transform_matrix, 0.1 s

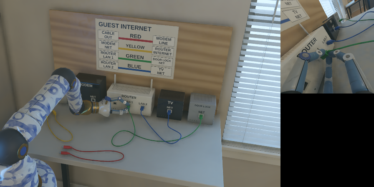R 692 -246 57, 41 -91 -10, -47 -11 -87, 7, tips 0 -14 147, 7 8 144, -4 8 143. Base. Camera -616 -497 848, 87 12 -47, 16 -99 4
matrix: -0.781 -0.472 0.409 0.692 -0.406 -0.114 -0.907 -0.246 0.475 -0.874 -0.102 0.057; gripper: 0.007; thumb: 0.000 -0.014 0.147; index: 0.007 0.008 0.144; middle: -0.004 0.008 0.143
base: 0.000 0.000 0.000

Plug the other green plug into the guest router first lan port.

matrix: -0.781 -0.473 0.408 0.692 -0.405 -0.114 -0.907 -0.249 0.475 -0.874 -0.102 0.060; gripper: 0.006; thumb: 0.000 0.008 0.135; index: -0.011 -0.006 0.131; middle: 0.011 -0.007 0.131
